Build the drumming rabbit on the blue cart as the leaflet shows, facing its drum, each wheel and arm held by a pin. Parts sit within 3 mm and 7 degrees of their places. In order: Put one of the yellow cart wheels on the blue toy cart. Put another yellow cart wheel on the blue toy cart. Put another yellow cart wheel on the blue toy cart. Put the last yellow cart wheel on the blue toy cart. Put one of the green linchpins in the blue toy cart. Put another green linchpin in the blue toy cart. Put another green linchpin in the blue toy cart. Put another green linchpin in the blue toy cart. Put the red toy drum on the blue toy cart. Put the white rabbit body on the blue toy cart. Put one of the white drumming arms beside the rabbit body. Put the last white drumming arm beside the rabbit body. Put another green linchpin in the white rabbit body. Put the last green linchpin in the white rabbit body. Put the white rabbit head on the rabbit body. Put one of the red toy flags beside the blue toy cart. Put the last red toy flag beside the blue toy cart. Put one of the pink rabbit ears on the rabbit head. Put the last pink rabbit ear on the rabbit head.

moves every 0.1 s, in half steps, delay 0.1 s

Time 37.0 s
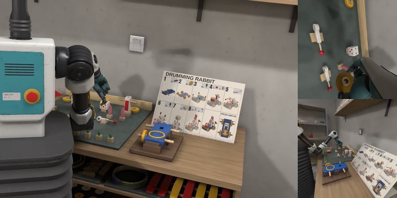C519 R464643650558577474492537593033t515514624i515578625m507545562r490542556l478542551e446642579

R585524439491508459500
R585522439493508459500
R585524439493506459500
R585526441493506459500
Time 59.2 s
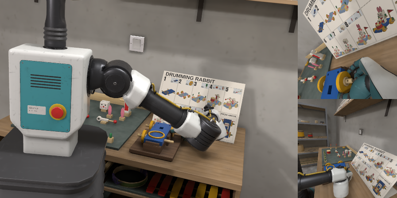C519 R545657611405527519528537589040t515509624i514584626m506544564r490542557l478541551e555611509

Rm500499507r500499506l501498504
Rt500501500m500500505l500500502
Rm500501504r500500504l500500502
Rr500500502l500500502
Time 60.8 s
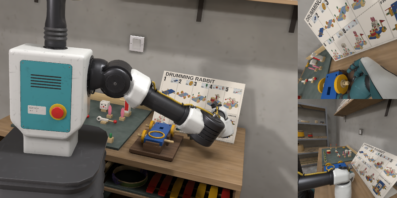C519 R553649610406528519529537589040t515509624i515585626m506544574r490541566l478539560e560602508

R454424571502510477500
R451436578501512475500
R457448574502512477500
R463456561502510482500
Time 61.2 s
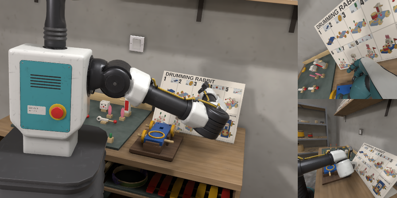C519 R545636624413542525540531587040t515509624i515585626m506544574r490541566l478539560e558604511

R476472538502508488500
R488486517
hold
hold
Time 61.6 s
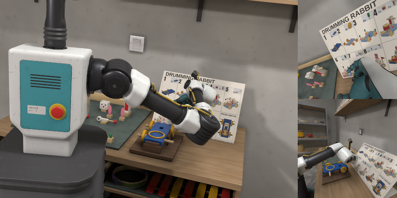C519 R541632631417547529545527585040t515509624i515585626m506544574r490541566l478539560e555609515

hold
B504504506
B511513518
B520524534
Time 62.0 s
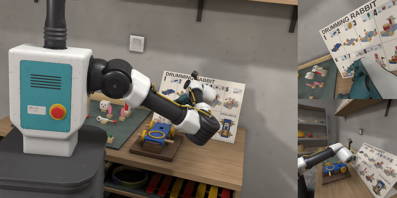C519 R539632632417547529544527586040t515509624i515585626m506544574r490541566l478539560e553609519

B528534548
B534542559
B538547565
B539549568
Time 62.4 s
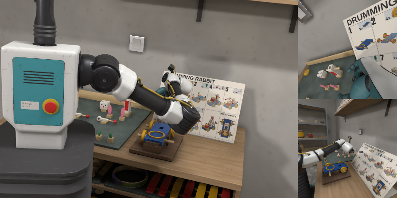C519 R502632658413547516532527591040t515509624i515585626m506544574r490541566l478539560e530610550

B539550569
B536546564
B531539555
B525531544
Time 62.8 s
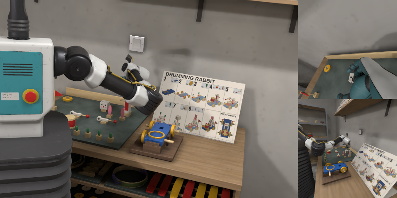C519 R449632683412547499513527595040t515509624i515585626m506544574r490541566l478539560e500609581

B516520528
R508496494500500500500 B508509513
hold
hold
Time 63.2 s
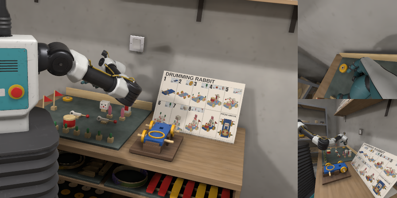C519 R429632689412548493507527596040t515509624i515585626m506544574r490541566l478539560e490608589

hold
hold
hold
hold
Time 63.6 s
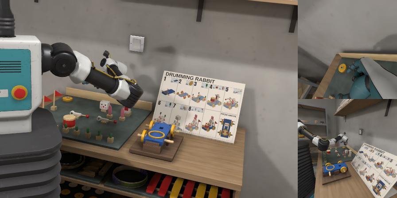C519 R430632689412547493507527596040t515509624i515585626m506544574r490541566l478539560e489609589

hold
hold
hold
hold
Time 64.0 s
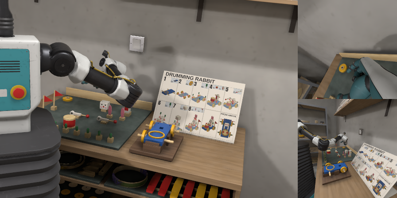C519 R430632689412547493507527596040t515509624i515585626m506544574r490541566l478539560e489609589

hold
hold
hold
R480514514505504493500t500498500i500502500
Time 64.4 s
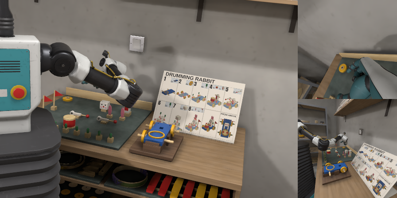C519 R430632689412548493507527596040t515509624i515585626m506544574r490541566l478539560e489609589

R461534533507508486500
R437552552510512478500t500498500
R427560561513516475500
R422564564514518473500
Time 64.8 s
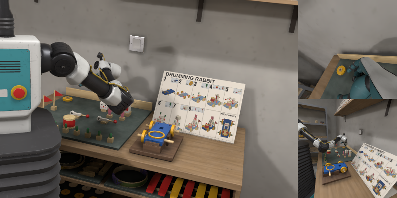C519 R422640696417556500514521597043t515507625i515587626m506544574r490541566l478539560e470625594

R424566564515518471500
R424564564515516471500
R425564560515516471500
R435554551513514475500
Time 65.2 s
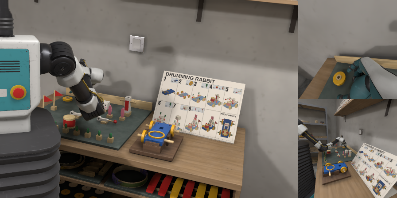C519 R409653710430570514527509596043t515507624i515587626m506544574r490541566l478539560e441632600

R447542541509512480500
R471522522507508487500
R487506506
R499498497
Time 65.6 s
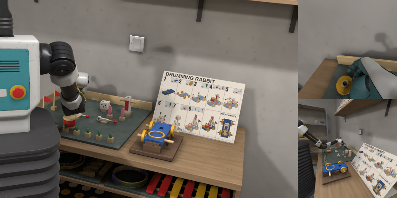C519 R400661717439576522534500594043t515507624i515587626m506544574r490541566l478539560e430631603

hold
hold
hold
R498506499
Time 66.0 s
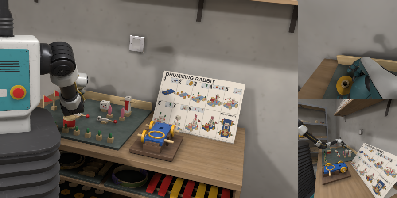C519 R400661717439576523534499594043t515507624i515587626m506544574r490541566l478539560e429631602

R499516497
R499522497
R499520497
R501512498
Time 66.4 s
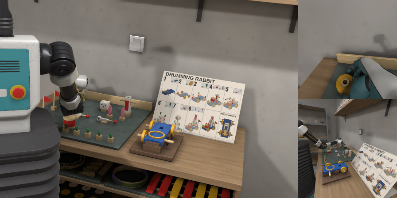C519 R400665717439576522534500594043t515507624i515587626m506544574r490541566l478539560e429631602

hold
hold
R499494497
hold
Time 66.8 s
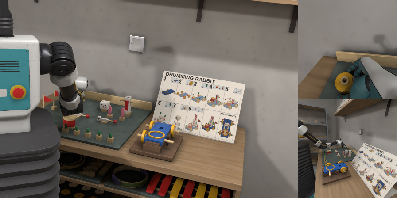C519 R400667717439576523534499594043t515507624i515587626m506544574r490541566l478539560e429631602

hold
hold
hold
R499494497
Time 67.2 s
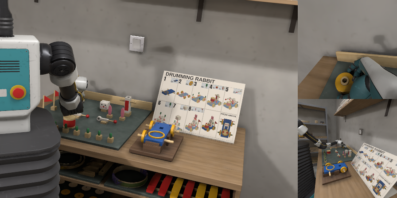C519 R400666718439576523534499594043t515507624i515587626m506544574r490541566l478539560e429631602

hold
hold
hold
R499496497
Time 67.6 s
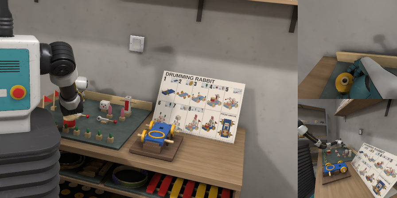C519 R400666718439576523534499594043t515507624i515587626m506544574r490541566l478539560e429631602

Rt500504500i500496500
Rt500501500i500499500
R499498497498500499500t500507500i500493500m500500499r500500499l501500499
Rt500504500i500495500m500500501r500499500l501500500
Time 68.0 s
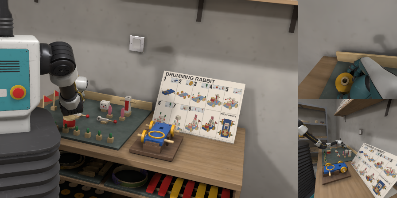C519 R400666718439576523534499594040t515509625i515585626m506544574r490541566l478539559e429631603

hold
Rt500503500i500495500m500500501
Rt500505499i500493499m500500499r500500499
Rt501513498i501486498m500500497r500500497l500500498
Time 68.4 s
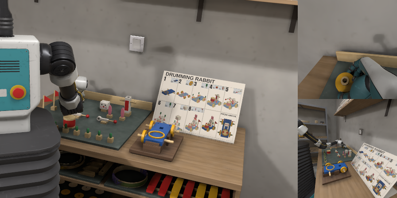C519 R400667718440577522534500594034t515512625i515580626m506543575r490540566l479539559e428631603

Rt501520497i502481497
Rm500500497r500500497l501500497
Rt501522497i502479496m500500497r500500497l501501497
Rm500500497r500500497
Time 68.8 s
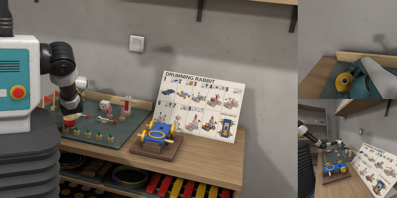C519 R400667718440577522534500594032t515514624i515578625m506544571r490540563l479539557e428631603

Rm500500497r500500497l500500498
Rt501521496m500500497r500500497l500500498
Rt501520497i502480497m500500497l500500498
hold
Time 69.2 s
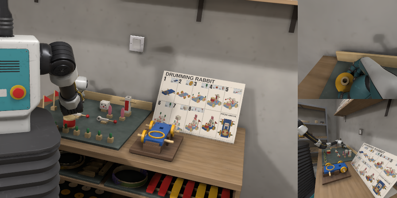C519 R400667718440577522534500594032t515514624i515578625m506544567r490540559l479539554e428631603

Rt501519497i502481497m500500497r500501498l500501498
hold
Rt501518498i502482497m500501498
Rm500501498r499501499l500501499
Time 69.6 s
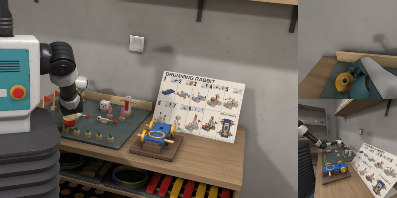C519 R400667718440577522534500594032t515514624i515578625m506544564r490540557l479540552e428631603

Rt501517498
hold
Rr500502499l500501500
hold
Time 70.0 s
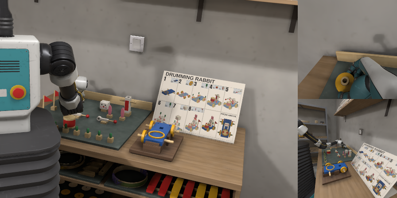C519 R400667718440577522534500594032t515514625i515578626m506545562r490541556l478541551e428631603

hold
hold
hold
hold
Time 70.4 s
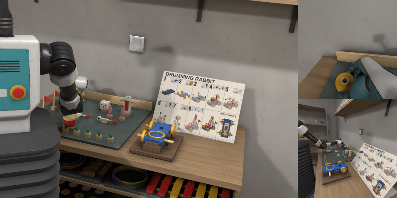C519 R400667718440577522534500594032t515514625i515578626m506545562r490543556l478542551e428631603

hold
hold
R505472493497504501500
R511448487492508504500
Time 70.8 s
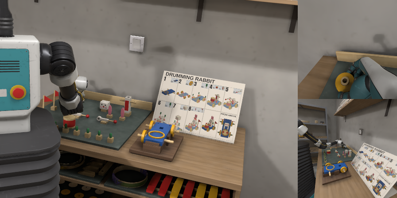C519 R401666717440577522535501594032t515514625i515578626m506545562r490543556l478542551e429631603

R523444476485514507500
R533458467475520510500
R541468462470524513500
R541468464470524513500
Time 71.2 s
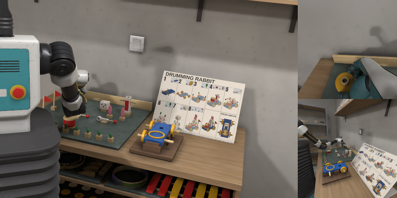C519 R405658713438576519544514589032t515514625i515578626m506545562r490543556l478542551e434632601

R541470462469524515500
R539470461469524515500
R541470462470524513500
R539470461468522512500
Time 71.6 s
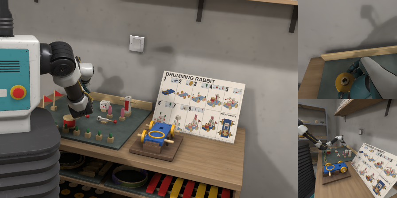C519 R414652706434573515556535575032t515514625i515578626m506545562r490543556l478542551e442631601

R541470462468524512500
R541470462469524515500
R541470462469524515500
R541470462469524515500
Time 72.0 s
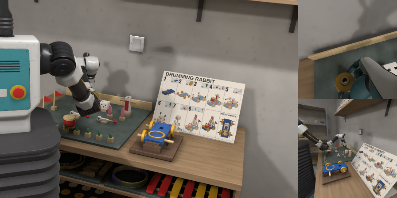C519 R422647698429570512563554556032t515514625i515578626m506545562r490543556l478542551e450628602

R541468462470524513500
R542470460468524512500
R542470460470522513500
R542468460469524515500
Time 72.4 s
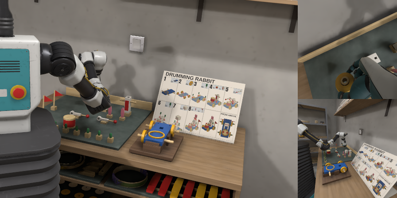C519 R430642691425566510565569532032t515514625i515578626m506545562r490543556l478542551e461623602

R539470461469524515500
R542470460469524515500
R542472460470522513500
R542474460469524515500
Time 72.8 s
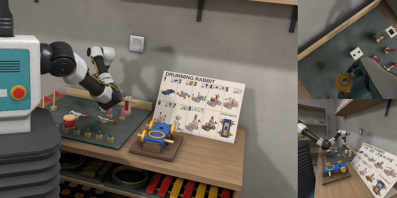C519 R438637684421561510561579507032t515514625i515578626m506545562r490543556l478542551e473615601

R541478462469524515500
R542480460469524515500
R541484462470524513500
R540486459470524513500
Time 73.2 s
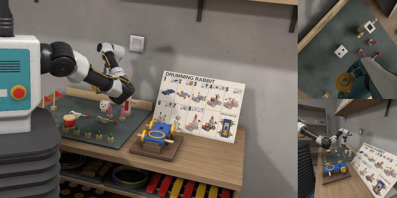C519 R446633677417555512553583481032t515514625i515578626m506545562r490543556l478542551e485606597

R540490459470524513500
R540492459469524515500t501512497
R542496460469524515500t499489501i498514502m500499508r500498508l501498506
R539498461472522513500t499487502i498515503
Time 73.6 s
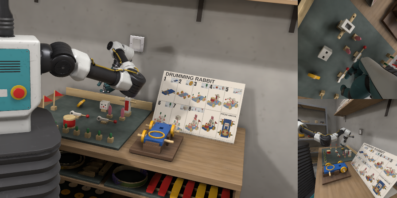C519 R454632669415550515540580456006t516531622i517561623m506545563r490543556l478542551e495594591

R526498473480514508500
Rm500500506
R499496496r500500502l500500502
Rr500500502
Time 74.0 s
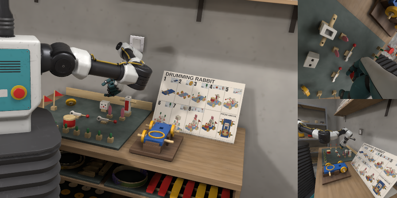C519 R458632665414548517531576444027t515518624i515576626m506543572r490541564l479540557e498590590

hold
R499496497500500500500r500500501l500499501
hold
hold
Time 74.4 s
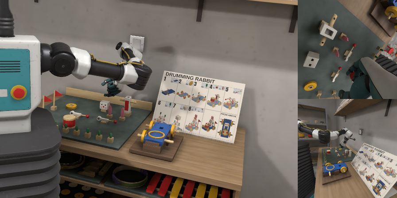C519 R458632665414548517532576444027t515517624i515576626m506543574r490541566l478540559e498590590

R493496508508494494500t500495500i500506500
R488496521519488490500t500489500i500511500
R482496532527484484500
R480496538529482483500
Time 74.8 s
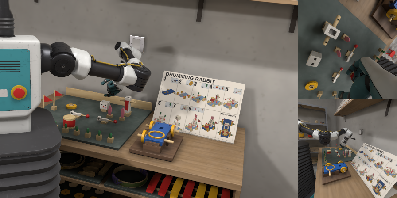C519 R457632668415550516538579451038t515511624i515583626m506543574r490541566l478539559e495594592

R479496541532480482500
R479496541532480482500
R476500538533480480500
R472506537531480479500
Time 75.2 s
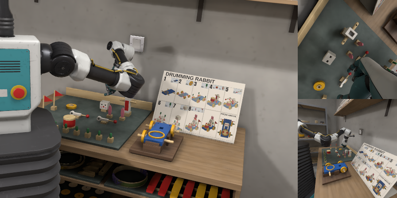C519 R454632676420557516553581475043t515507624i515587626m506543574r490541566l478539559e488603596

R469514534530478477500
R463520531528478476500
R458526528528476474500
R457528525526478475500
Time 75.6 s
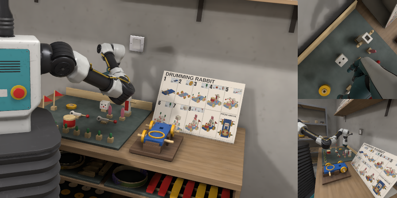C519 R448636683427566516567575499043t515507624i515587626m506543574r490541566l478539559e476614599

R455528520525476473500
R453526517523476472500
R450526516521476471500
R450526514521478471500
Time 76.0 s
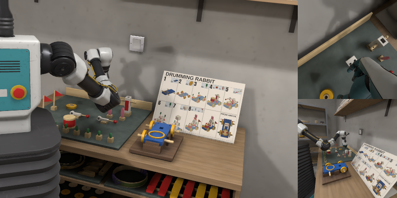C519 R440642688437576516577560522043t515507624i515587626m506543574r490541566l478539559e460625601

R447528511520478469500
R445526510520478469500
R444526508518478468500
R443526505518478468500
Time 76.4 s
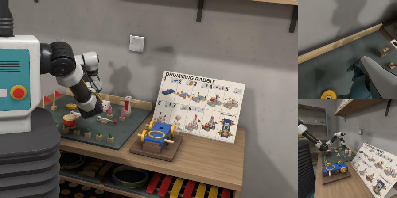C519 R430648691450585518582539541043t515507624i515587626m506543574r490541566l478539559e443633599

R442526501516478467500
R441526498515478465500
R440526496515478465500
R441526494514480467500
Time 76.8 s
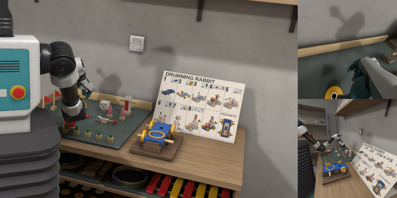C519 R420654692468593520581516557043t515507624i515587626m506543574r490541566l478539559e427638594

R453530483511484474500
R466532475506490483500
R482522479503496491500
hold
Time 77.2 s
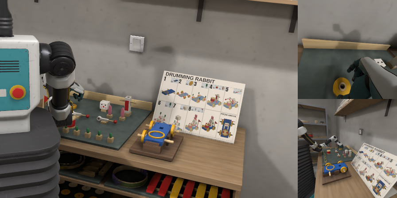C519 R412660689481595523576500565043t515507624i515587626m506543574r490541566l478539559e419642586

R499498497
hold
hold
hold
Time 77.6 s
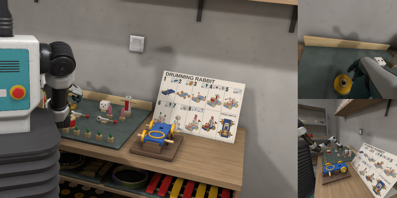C519 R411661688482595524576499565043t515507624i515587626m506543574r490541566l478539559e418642586

hold
R499508497
R500518500
R500526500501500498500
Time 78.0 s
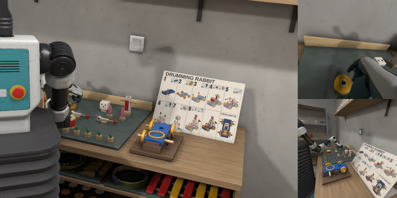C519 R411662688481595524576499565043t515507624i515587626m506543574r490541566l478539559e419642586

R500520500
R499512497501498498500
hold
R499498497
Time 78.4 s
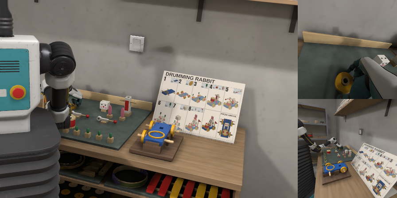C519 R411666689482596524576498565043t515507624i515587626m506543574r490541566l478539559e419643585

hold
hold
hold
hold
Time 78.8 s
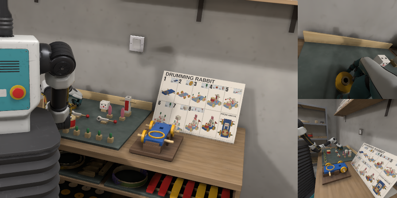C519 R411666689482596524576498566043t515507624i515587626m506543574r490541566l478539559e419643585

R501498498
hold
hold
hold
